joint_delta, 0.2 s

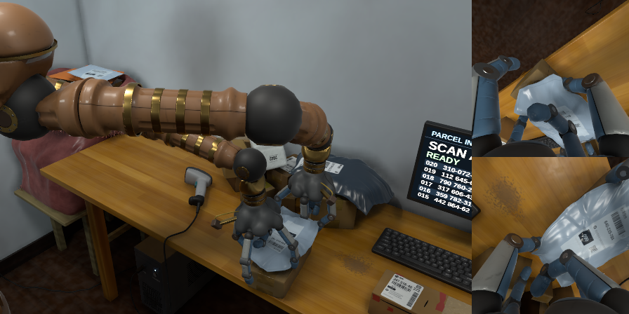R joints 63 93 -120 84 97 -64 -82, 662 -563 93, -5 -2 -100, -16 99 -1, 100, tips 0 -29 180, -26 0 113, 0 91 178, -77 0 179. L joints -45 72 -82 35 70 -71 0, 488 -526 78, 8 -13 -99, -15 98 -14, 102, tips 0 36 179, 90 0 179, 1 -85 182, 26 0 113. Torso joints 347. Camera -269 -990 875, 70 52 -49, 60 -80 0

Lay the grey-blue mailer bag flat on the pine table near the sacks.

R504515508511510490502485t500502499i500500500m500496501r500500501 L521514483541513485521483t500499500i500500500m499506500r500500500 T503
